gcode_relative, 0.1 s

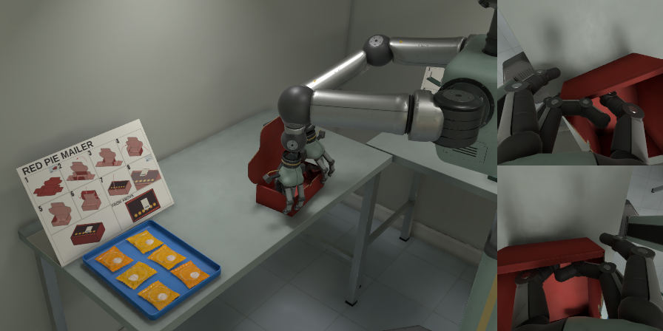R 528 -89 45, -23 -16 -96, -97 -1 24, 0, tips 0 -32 145, 23 38 146, 0 -22 103, -23 31 147. L 536 114 47, 6 0 -100, 88 -48 5, 0, tips 0 32 146, 23 -38 146, 0 21 89, -23 -33 147. Base. Camera -123 1383 1051, 46 -72 -52, -84 -55 2

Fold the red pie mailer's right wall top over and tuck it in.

T1 G91 G1 X-0.2 Y-1.7 Z0.1 A0.0 B0.0 C0.0 S0.1
T2 G91 G1 X0.0 Y0.0 Z0.0 A0.0 B0.0 C0.0 S0.4
